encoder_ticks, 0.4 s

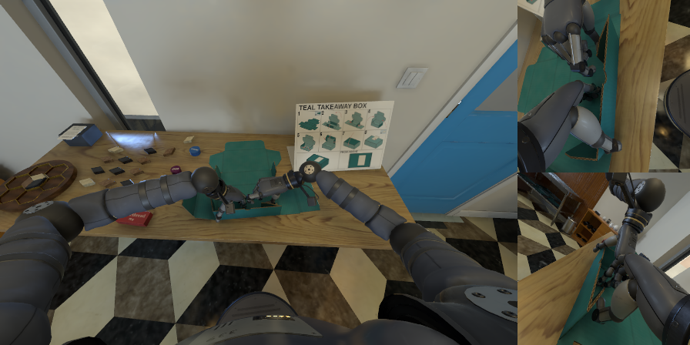R joints 33 35 -47 93 102 -61 -68, 455 -43 52, -3 42 -91, -5 91 42, 28, tips 16 17 107, 16 77 107, 6 44 74, -10 40 66, -21 39 60. L joints 63 34 -86 107 59 -67 18, 442 61 34, -15 24 -96, -53 79 29, 96, tips 16 7 123, 21 -106 124, 4 -107 125, -12 -107 122, -28 -104 102. Torso joints 786. Base. Head -6 49. Camera 125 -9 615, 65 -7 -75, -11 -99 0
2424,2448,1512,3110,3204,1355,1277,28,16,17,107,16,77,107,6,44,74,-10,40,66,-21,39,60,2763,2439,1074,3270,2717,1286,2256,96,16,7,123,21,-106,124,4,-107,125,-12,-107,122,-28,-104,102,786,0,0,2048,1978,2606

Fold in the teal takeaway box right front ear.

2427,2460,1515,3114,3177,1379,1321,29,16,16,106,16,77,107,6,44,74,-10,40,66,-21,39,60,2763,2425,1064,3243,2735,1268,2244,96,15,7,124,21,-106,124,3,-108,126,-12,-107,122,-28,-105,102,786,0,0,2048,1978,2606
